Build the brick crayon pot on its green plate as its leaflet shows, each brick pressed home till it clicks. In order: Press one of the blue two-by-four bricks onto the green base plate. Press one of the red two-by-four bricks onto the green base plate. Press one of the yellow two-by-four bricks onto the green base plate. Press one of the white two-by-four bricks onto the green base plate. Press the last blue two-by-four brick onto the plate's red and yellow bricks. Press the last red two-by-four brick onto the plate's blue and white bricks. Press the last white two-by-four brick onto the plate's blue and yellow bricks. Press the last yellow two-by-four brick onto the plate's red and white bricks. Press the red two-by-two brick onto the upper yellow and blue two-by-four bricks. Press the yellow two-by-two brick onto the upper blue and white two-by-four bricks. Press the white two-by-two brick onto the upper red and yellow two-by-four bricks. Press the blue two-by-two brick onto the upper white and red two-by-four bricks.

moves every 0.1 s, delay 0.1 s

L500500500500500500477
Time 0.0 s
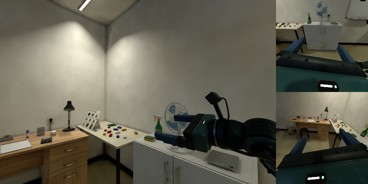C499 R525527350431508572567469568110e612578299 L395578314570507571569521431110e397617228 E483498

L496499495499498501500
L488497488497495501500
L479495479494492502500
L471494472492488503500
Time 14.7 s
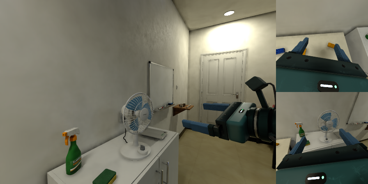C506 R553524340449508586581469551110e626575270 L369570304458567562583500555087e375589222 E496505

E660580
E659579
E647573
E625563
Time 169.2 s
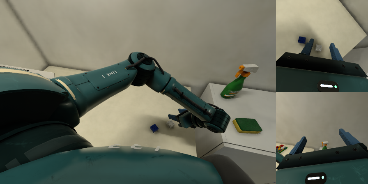C548 R610509291510508599595469493110e627560191 L546629330466573559587500550054e502558325 E533548

R500519500e500519500 L500519500e500520500
R500518500e500519501 L500518500e500519500
R500517500e501517501 L500517500e501518500
R500518500e501519501 L500518500e501519500
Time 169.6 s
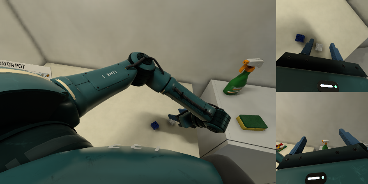C548 R610509291510508599595469493110e627560191 L546628330466573559587500550054e502558325 E533548

R500515500e502517503 L500515500e500518501
R500508500e502510504 L500508500e500510501
Le500503501
hold
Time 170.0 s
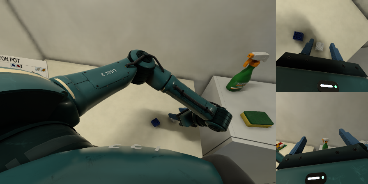C548 R610507291510508599595469493110e628558192 L546626330466573559587500550054e502557326 E533548

hold
hold
L498506501500500501500
L497513501
L497519501
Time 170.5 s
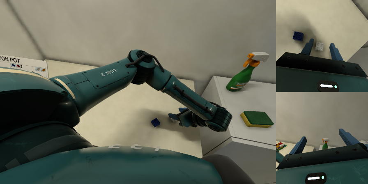C548 R610507291510508599595469493110e628558192 L546628330465573559586500550054e502558325 E533548

L498521501
L499518500
L500512500
L500506500
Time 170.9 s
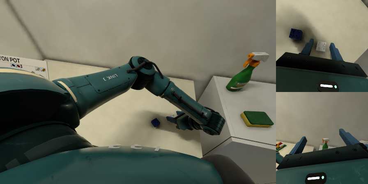C548 R610507291510508599595469493110e628558192 L545635331465573559586501550054e502562324 E533548

hold
hold
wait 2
L500500500500500500460
L500500500500500500460
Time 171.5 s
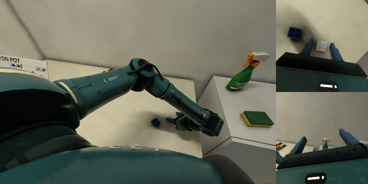C548 R610507291510508599595469493110e628558192 L545636331465573559587501550054e502563324 E533548

L500500500500500500460
L500500500500500500460
L500500500500500500465
hold
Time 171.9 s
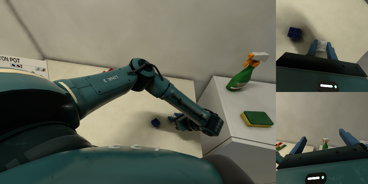C548 R610507291510508599595469493110e628558192 L545636331465573559587501550030e502563324 E533548

hold
hold
L500490500
L499479502
L496467508500498500500e494478512
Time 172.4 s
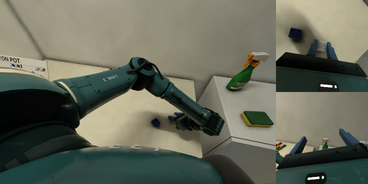C548 R610507291510508599595469493110e628558192 L545632331466573559587500550030e501560325 E533548

L490463516500497500500e491467516
L482469528499495501500e483467519
L475481539498493501500
L471493544498491501500
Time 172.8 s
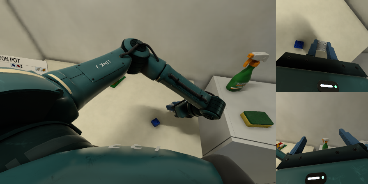C548 R610507291510508599595469493110e628558192 L538620341461574556583502556030e494549332 E533548

L469499545498492501500
L467499544499492501500
L466498543499493500500
L464497542500493500500e470491511
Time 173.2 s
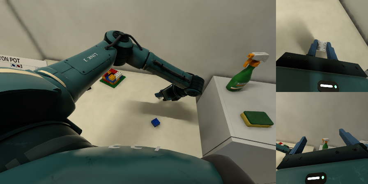C548 R610507291510508599595469493110e628558192 L525620359455575549576504565030e482547338 E533548

L463496541500494500500
L463496540500494500500
L461496539500494499500
L460495538501494499500
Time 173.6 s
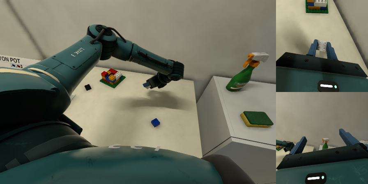C548 R610507291510508599595469493110e627558191 L509618376451575544570504571030e469545342 E533548

L459495537501494500500
L459495536501495500500
L458496534501495500500
L457495534501495500500
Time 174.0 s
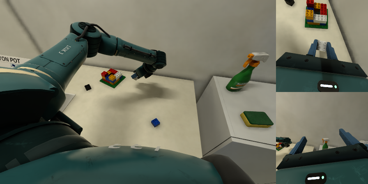C548 R610507291510508599595469493110e627558192 L492616391448575541564503577030e457544343 E533548

L456496533501495500500
L455496533501495500500
L455497532502495500500
L455497531502495500500e486499499
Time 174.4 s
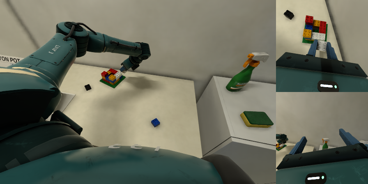C548 R610507291510508599595469493110e628558192 L473615404445574538558502582030e449544342 E533548

L457499529502496501500e490500499
L462502526502497501500
L470506521501497500500
L480509514501498500500
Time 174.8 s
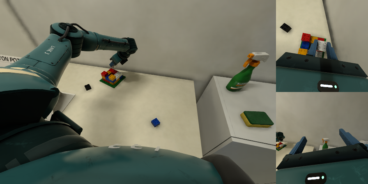C548 R610507291510508599595469493110e628558192 L457615415442573536553501585030e446545342 E533548

L489510508
L496508503
hold
hold
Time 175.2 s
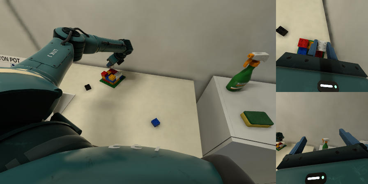C548 R610507291510508599595469493110e628558192 L454619417442573536553500585030e446547342 E533548

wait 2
L499505500
L498510500
L498511500500499499500
L499508500
